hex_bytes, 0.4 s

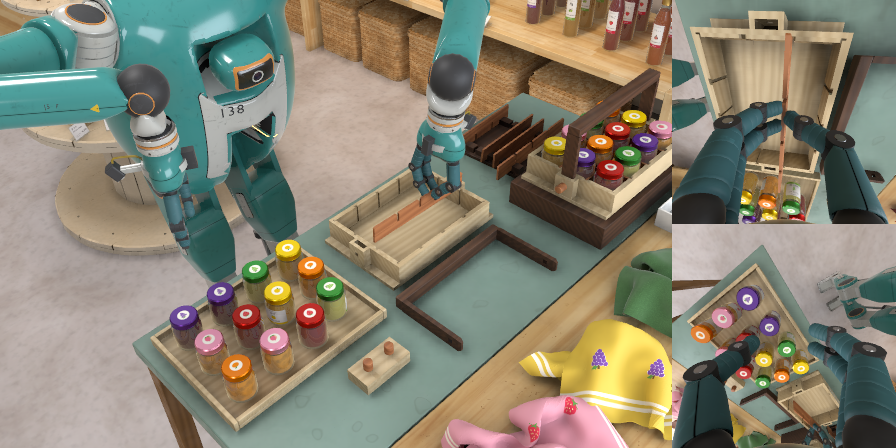R -297 717 860, 1 100 0, -20 0 98, 54, tips 0 -36 145, 12 35 146, -12 35 146. L 105 819 1032, -12 99 6, 66 12 -74, 0, tips 0 7 144, 12 -8 146, -12 -8 146. Base. Camera 1711, -5 65 76, 100 8 0

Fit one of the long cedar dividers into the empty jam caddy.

80080080080080080091A800800800800800800800800800811814864800800800FFF800800800800800800800800800800800800
